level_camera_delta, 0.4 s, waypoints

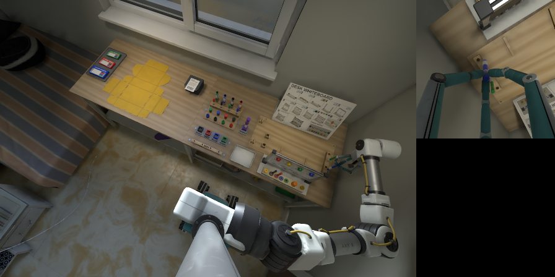R 734 1026 237, 0 100 0, -5 0 100, 8, tips 0 -9 200, 9 5 200, -10 6 201. Base. Camera 1253, -1 93 36, 100 1 0

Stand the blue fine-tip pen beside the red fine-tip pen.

R399380485500526501492t500507497i492494497m507494497 B500500500
